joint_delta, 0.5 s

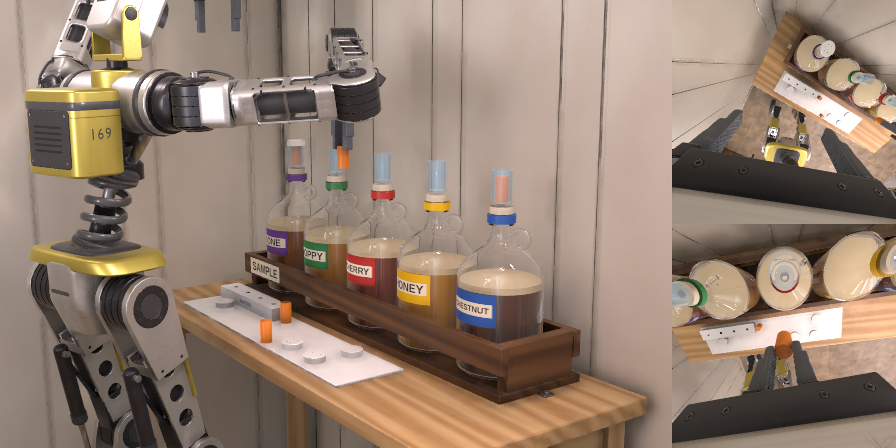R joints 93 65 -72 112 100 -109 61, 385 -293 415, -1 1 -100, -22 -98 -1, 23. L joints 150 11 -127 56 -32 111 -145, 427 122 671, 0 0 -100, 0 -100 0, 110. Torso joints 459. Base. Camera -1051 -1481 589, 75 63 -18, 64 -77 -1

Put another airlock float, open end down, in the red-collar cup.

R631415372260486495334491 L501502500503500498501500 T501 B500500500
